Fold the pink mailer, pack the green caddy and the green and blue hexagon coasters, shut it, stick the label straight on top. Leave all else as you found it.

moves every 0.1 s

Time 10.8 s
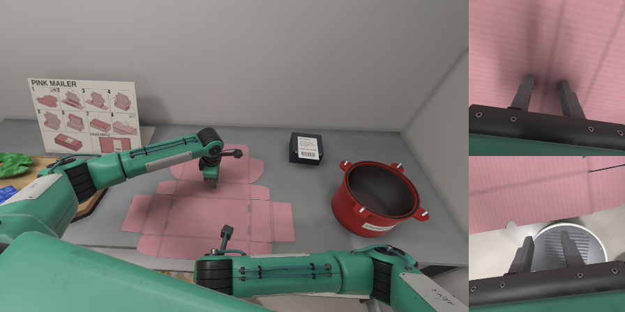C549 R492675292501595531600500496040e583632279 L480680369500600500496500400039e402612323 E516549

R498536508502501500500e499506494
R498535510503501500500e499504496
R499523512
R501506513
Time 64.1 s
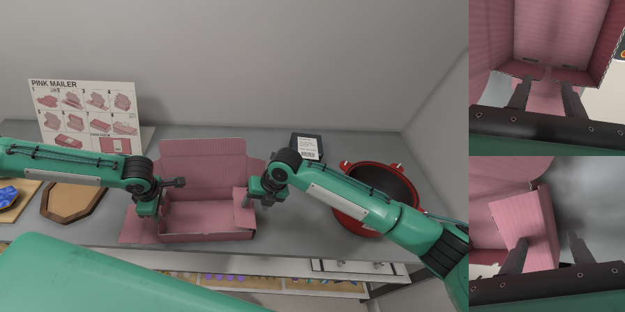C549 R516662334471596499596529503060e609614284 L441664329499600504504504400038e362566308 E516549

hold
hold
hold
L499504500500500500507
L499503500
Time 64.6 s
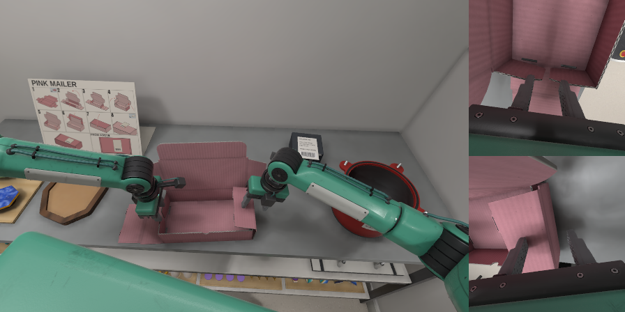C549 R516662334471596499596529503060e609614284 L441664329500600504504504400042e362566308 E516549

hold
hold
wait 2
L500505497
R499501499500500500503 L500505496
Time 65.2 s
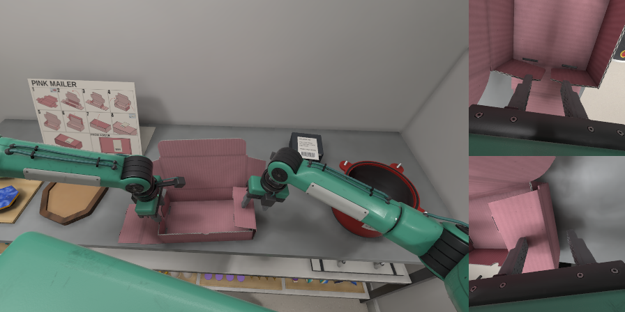C549 R516662334471596499596529503061e609615284 L441664329500600504504504400044e362566308 E516549

R490506499502501502500
R481512499505502502487
R484513499510503498500
R492511501514504493486
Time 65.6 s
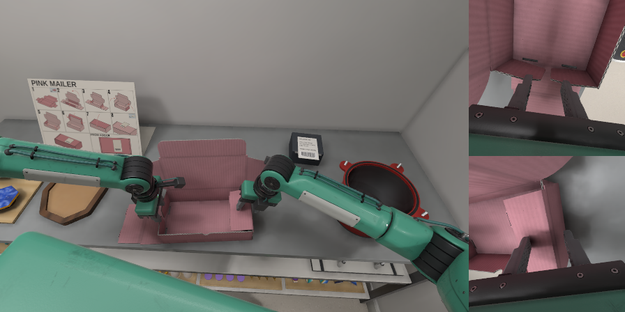C549 R510666334470595506596529503050e606618283 L441664328500600504504504400044e362566308 E516549

R498510502515504491500
R501509502515503491493e496501501
R503508503516503491500e498501500
R503507503516503492492
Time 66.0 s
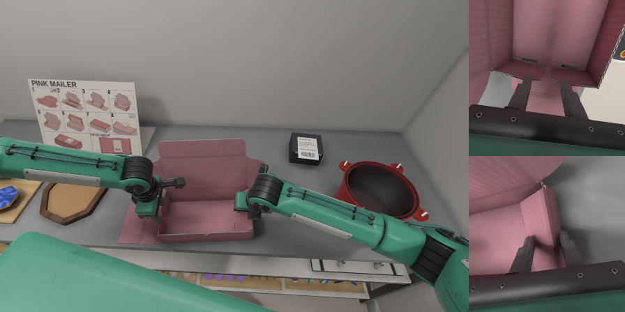C549 R510670335484594530599516503039e604619283 L441664328500600504504504400044e362566308 E516549

R504507503516502493500
R504507503516501493491
R506507503517501493500
R506508503516501493490
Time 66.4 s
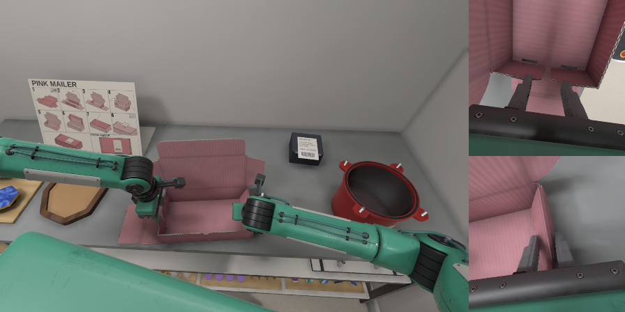C549 R511672336494585552600505504023e604622281 L441664328500600504504504400044e362566308 E516549

R508510503511501492490
R508511502505501491492e494500504
R507509502502501493492
R505508501500501496494
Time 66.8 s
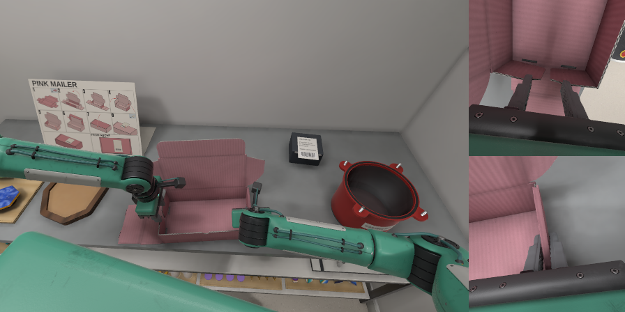C549 R513673337501579562600495504011e602622282 L441665329500600504504504400044e362567309 E516549

R504508501500501498495
R504507501499502498495
hold
R505507501
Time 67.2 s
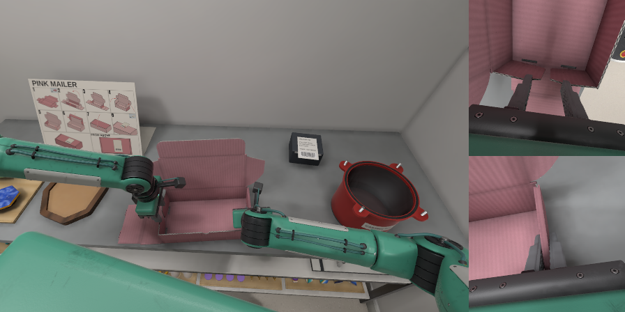C549 R513673337498579562600497506009e603622281 L441664329500600504504504400044e362567309 E516549

hold
hold
R505512501499504495507
R505517501
R505520501500503496507
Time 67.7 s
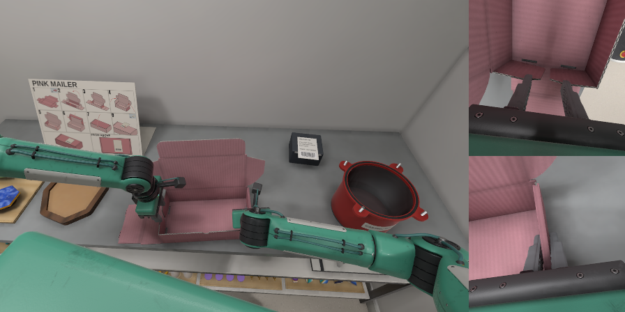C549 R513675338500579562600496506011e603623281 L441664329500600504504504400044e362567309 E516549

R504521500
R499495500500500501500 L501500501
hold
R500495501502499499500 L501499500501500500500
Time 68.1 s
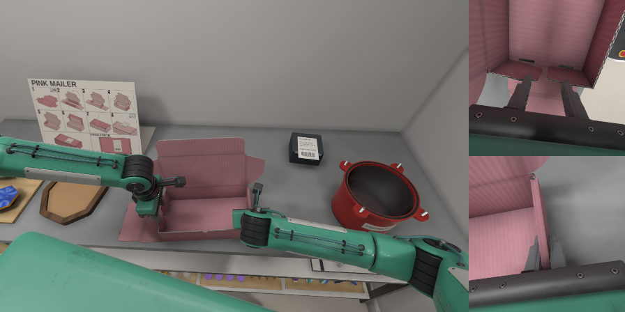C549 R513675337499579561600497506009e603623279 L441664328500600503504503400045e362566308 E516549

R501499499501500499507
R501499498501500499500
L500501498
L500504499
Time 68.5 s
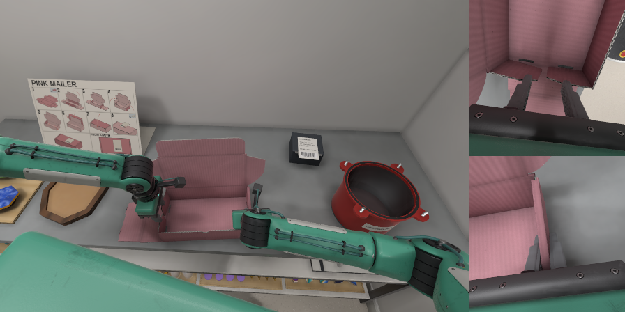C549 R513675337499579561600497506009e603623279 L441664328500600504504504400045e362566308 E516549

L500506498
R501499500 L500505496
L500505494
hold
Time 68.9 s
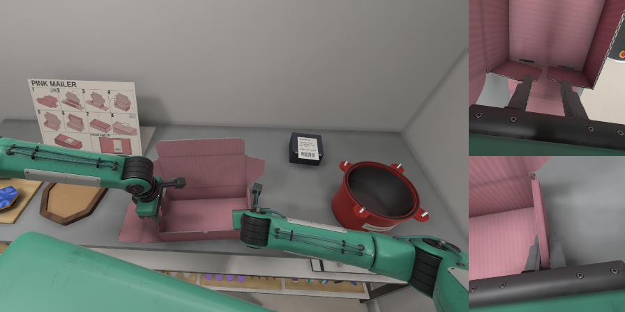C549 R513675337499580561600497506009e603623279 L441664328500600504504504400044e362567308 E516549

hold
hold
R501498500502501499510
R501496500502501499508
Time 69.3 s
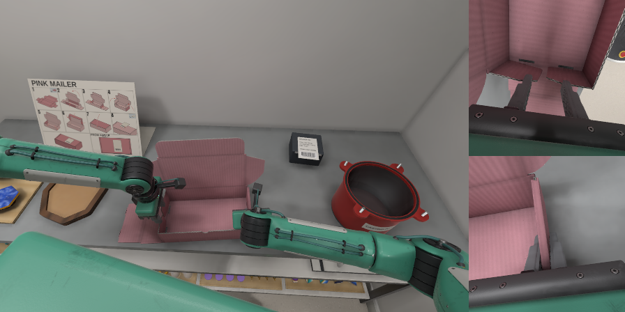C549 R513675337499579561600496506019e603623280 L442665327500600504504504400044e362567308 E516549

hold
L500505497500500500500
L500505496497500500500
L500504495494500500500
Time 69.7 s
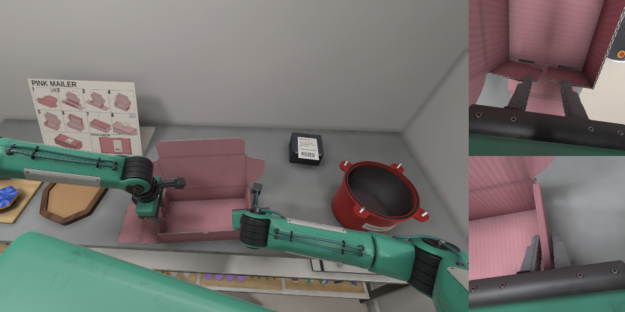C549 R513675337500579562600496506017e603623280 L442665327501600502504502400044e362567308 E516549

L500504495495500500500
hold
hold
L499503496497500501505
